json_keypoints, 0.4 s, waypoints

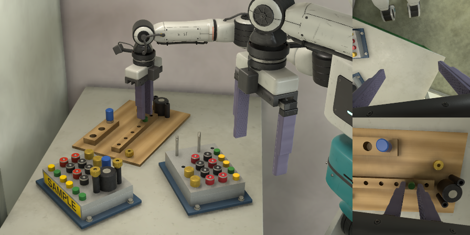R 384 -665 55, 0 0 -100, -83 -56 0, 28. L 437 57 343, 0 0 -100, 0 100 0, 128. Base. Camera 946 826 894, -36 -80 -47, -91 40 1
{"right": {"points": [384.3, -664.8, 174.7, 404.0, -651.9, 54.6, 364.2, -678.8, 54.8]}, "left": {"points": [437.0, 57.0, 463.5, 437.2, 131.0, 343.4, 437.2, -17.0, 343.5]}, "base": [0.0, 0.0, 0.000]}

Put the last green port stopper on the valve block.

{"right": {"points": [384.3, -664.8, 160.5, 404.0, -651.8, 40.4, 364.2, -678.7, 40.6]}, "left": {"points": [436.9, 57.0, 463.4, 437.1, 131.0, 343.4, 437.1, -17.0, 343.4]}}
